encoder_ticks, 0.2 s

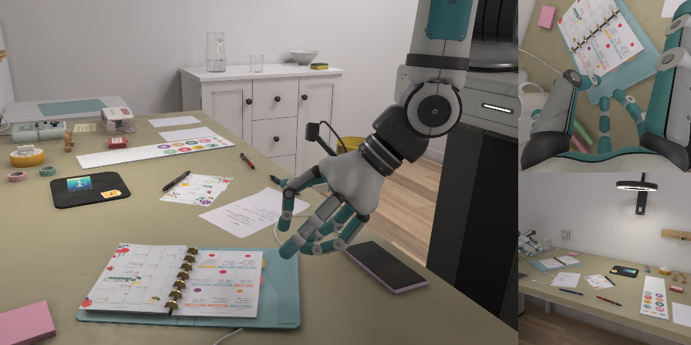R joints -30 34 139 -116 37 -9, 479 89 103, 58 -29 -76, -68 34 -65, 29, tips 0 -23 147, 112 -36 130, 13 18 146, -13 18 146, -112 -37 130. Torso joints 693. Camera 774 603 418, -38 -85 -35, -91 41 1
1701,2434,3631,733,2470,1943,29,0,-23,147,112,-36,130,13,18,146,-13,18,146,-112,-37,130,693

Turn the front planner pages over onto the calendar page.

1778,2414,3581,803,2354,1786,49,0,-34,147,113,-37,129,20,28,146,-20,28,146,-113,-37,129,693
